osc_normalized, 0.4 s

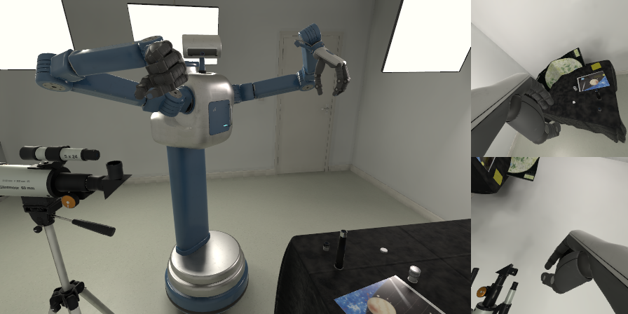R 554 -704 723, 28 -87 -40, 96 27 6, 1, tips 22 49 176, 23 80 178, 9 62 106, -14 57 94, -30 55 85. L 723 122 684, 0 0 -100, -99 12 0, 50, tips 21 -31 176, 30 -102 178, 6 -102 178, -17 -102 173, -39 -106 155. Camera 1095 -1065 765, -58 75 -32, 80 60 -1

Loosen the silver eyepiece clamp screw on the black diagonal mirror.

[-0.056, -0.172, -0.062, -0.320, -0.062, 0.049, 0.99, 0.000, 0.000, 0.000, -0.003, 0.017, 0.004, 0.000, 0.000, 0.000, 0.000, 0.000, 0.000, 0.000, 0.000, 0.000, -0.142, 0.057, -0.096, -0.001, -0.007, -0.039, 0.27, 0.000, 0.000, 0.000, 0.000, 0.000, 0.000, 0.000, 0.000, 0.000, 0.000, 0.000, 0.000, 0.000, 0.000, 0.000]
